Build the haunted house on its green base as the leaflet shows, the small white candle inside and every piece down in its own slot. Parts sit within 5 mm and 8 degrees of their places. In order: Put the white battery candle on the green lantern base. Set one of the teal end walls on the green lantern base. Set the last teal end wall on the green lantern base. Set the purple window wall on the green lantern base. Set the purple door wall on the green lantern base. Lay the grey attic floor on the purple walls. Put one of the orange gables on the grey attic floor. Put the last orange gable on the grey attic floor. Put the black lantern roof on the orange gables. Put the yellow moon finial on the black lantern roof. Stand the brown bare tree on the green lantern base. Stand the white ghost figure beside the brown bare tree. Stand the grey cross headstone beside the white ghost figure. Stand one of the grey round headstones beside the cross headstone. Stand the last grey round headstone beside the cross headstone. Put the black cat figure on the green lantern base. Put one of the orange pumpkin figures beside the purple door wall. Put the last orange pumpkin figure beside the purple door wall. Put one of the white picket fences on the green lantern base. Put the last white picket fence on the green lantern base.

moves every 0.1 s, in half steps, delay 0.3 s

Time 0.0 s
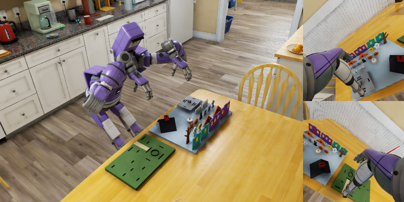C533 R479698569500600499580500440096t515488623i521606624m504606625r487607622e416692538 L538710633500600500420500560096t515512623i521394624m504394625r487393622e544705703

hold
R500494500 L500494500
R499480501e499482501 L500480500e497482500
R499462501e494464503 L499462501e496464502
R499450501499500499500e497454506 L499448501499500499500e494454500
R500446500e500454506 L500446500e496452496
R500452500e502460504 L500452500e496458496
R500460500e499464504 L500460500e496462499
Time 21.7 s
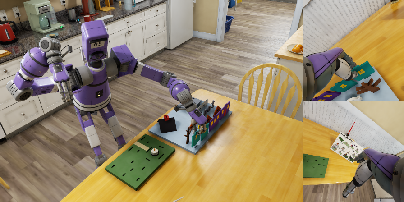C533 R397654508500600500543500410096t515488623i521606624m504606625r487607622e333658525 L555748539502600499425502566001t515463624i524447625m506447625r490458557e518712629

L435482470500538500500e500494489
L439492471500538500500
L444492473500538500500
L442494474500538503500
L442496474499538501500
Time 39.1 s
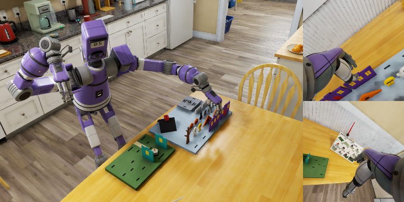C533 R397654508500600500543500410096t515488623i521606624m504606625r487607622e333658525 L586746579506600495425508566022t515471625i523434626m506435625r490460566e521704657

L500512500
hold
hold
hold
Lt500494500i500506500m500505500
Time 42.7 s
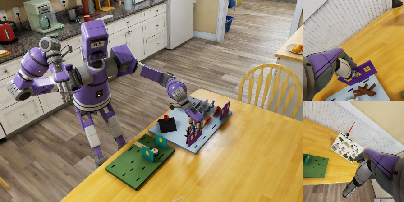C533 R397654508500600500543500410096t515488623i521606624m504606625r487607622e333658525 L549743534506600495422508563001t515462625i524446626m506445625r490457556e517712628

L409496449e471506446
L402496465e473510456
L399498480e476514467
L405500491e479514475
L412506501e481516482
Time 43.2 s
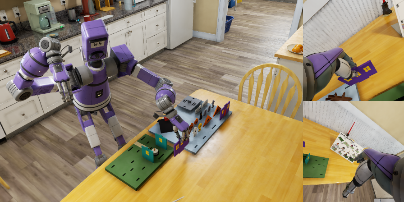C533 R397654507500600500543500410096t515488623i521606624m504606625r487607622e333657525 L526743517507600494422509562001t515462625i524446626m506445625r490457556e510713610

L435516506t504481493
L454528506
L476530505
L489526503
L497516500
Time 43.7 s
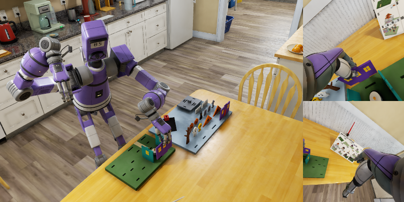C533 R397654508500600500543500410096t515488623i521606624m504606625r487607622e333658525 L504745516507600494422509562001t515462625i524446626m506445625r490457556e505718605

hold
hold
hold
L500500503500498500500
L497502506499496504500
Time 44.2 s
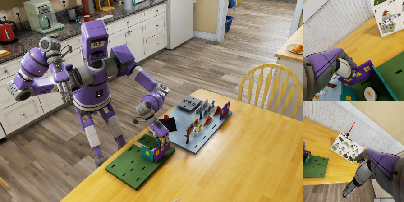C533 R397654507500600500543500410096t515488623i521606624m504606625r487607622e333658525 L502750516507600494422509563001t515462625i524446626m506445625r490457556e503721605

L493502507497496506500
L495504506497496503500
L497506503499498501500
L499510501
L500512500
L500512500
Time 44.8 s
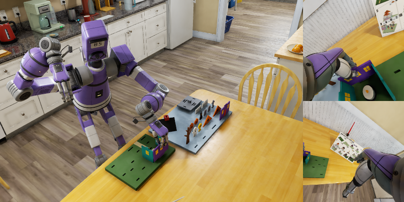C533 R397654508500600500543500410096t515488623i521606624m504606625r487607622e333658525 L501750518505600493420508560001t515462625i524446626m506445625r490457556e503722606

L500512500
L500510500
hold
hold
Lt502487496i498508497m500505497
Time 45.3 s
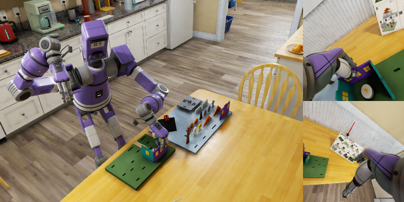C533 R397654507500600500543500410096t515488623i521606624m504606625r487607622e333658525 L501754518504600493420507560001t515462625i524446626m506445625r490457556e503723607

L500500500t500497499i500502499m500501499
L500498500t500501500i500499500m500499500
L500496500t500501500i500498500m500499500
L500488500t500501500i499498500m500498500
L500476500t500502500i500498500m500497500
L503460503t500506499i499492499m500494500r500501502
L510450509t500508499i500490499m500491500r500502506e514474499
L529450527m500494500r500503507e528474520
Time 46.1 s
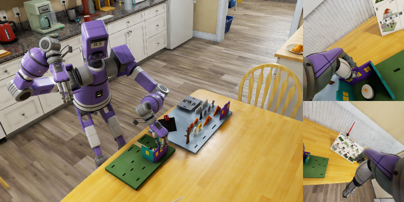C533 R397654507500600500543500410096t515488623i521606624m504606625r487607622e333658525 L501752518504600493420508560006t515464625i524444626m506443625r490457556e503723607

L547458546t500503500i500497500r500502506e536478541
L562470562r500500504e541486562
L574478570501500499500r500500503e541488576
L578488575e539488585
L577492573r500500501
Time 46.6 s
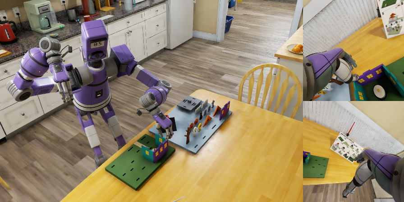C533 R397654507500600500543500410096t515488623i521606624m504606625r487607622e333658525 L508740525504600493420508560022t515472624i524434625m506435625r490460563e508718610

L577496573
L577500570500502500500
L582500573
L582502573
L581502569501500499500e509470576
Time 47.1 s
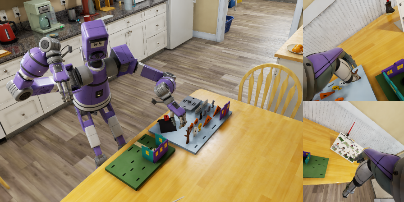C533 R397654508500600500543500410096t515488623i521606624m504606625r487607622e333658525 L529738545505600493421508560022t515472624i524435625m506435625r490460566e517715632

L583504566e507466569
L585504564
L586504563
L589502563
L588502561501502499500
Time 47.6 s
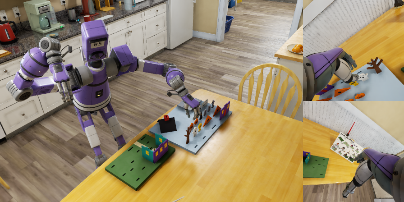C533 R397654507500600500543500410096t515488623i521606624m504606625r487607622e333658525 L551738563506600494421508561022t515472624i524435625m506435625r490460566e520708654

L585502562
L588500564
L585500564
L588502564
L586504563
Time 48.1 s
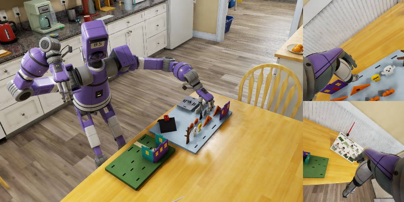C533 R397654507500600500543500410096t515488623i521606624m504606625r487607622e333658525 L574739580506600494422508562022t515472624i524435625m506435625r490460566e520702665

L585508564500500497500
L582514562
L579522559
L564532548501500499500
L548542536
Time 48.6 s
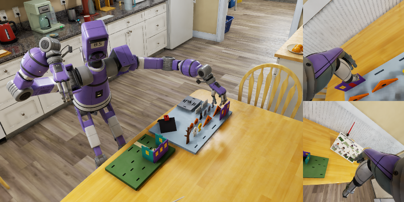C533 R397654507500600500543500410096t515488623i521606624m504606625r487607622e333658525 L597740598506600494422509562022t515472624i524435625m506435625r490460566e520700665

L528548520
L510548507
L501538501
L500524500
L500512500
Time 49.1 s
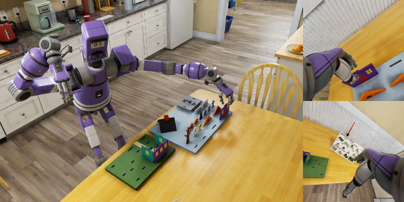C533 R397654507500600500543500410096t515488623i521606624m504606625r487607622e333658525 L610750608506600494422509562022t515472624i524435625m506435625r490460566e521703655

hold
hold
hold
Lt500495500i500505500m500505500
hold
Lt500495500i500505500m500505500
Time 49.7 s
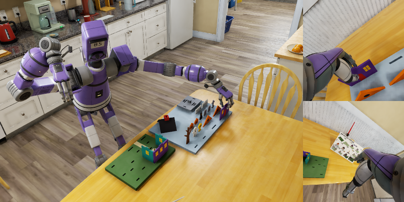C533 R397654508500600500543500410096t515488623i521606624m504606625r487607622e333658525 L610755608507600494422509562022t515472624i524435625m506435625r490460566e521706654

Lt500495500i500505500m500505500
Lt500495500i500505500m500505500
Lt500495500i500506500m500505500
Lt500495500i500506500m500506500
Lt500499500m500501500
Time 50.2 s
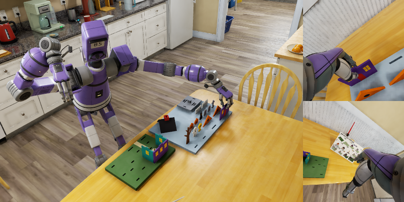C533 R397654508500600500543500410096t515488623i521606624m504606625r487607622e333658525 L610755608507600495422509562008t515465625i524442626m506442626r490460566e521706654

Lt501492497i499503498m500503498r500500499
Lt501485494i498505497m499505496r500500497
Lt502481492i498507496m499507495
Lm499508496r500500497
Lt502484494i498509497r500500497
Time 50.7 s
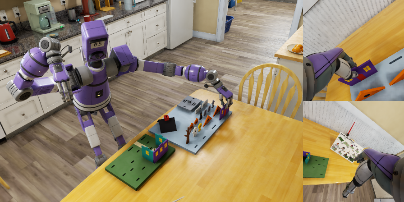C533 R397654508500600500543500410096t515488623i521606624m504606625r487607622e333658525 L610755608507600495422509562002t515463625i524446626m507445626r490460565e521706654

hold
Lr500500497
hold
Lr500499497
L500494500
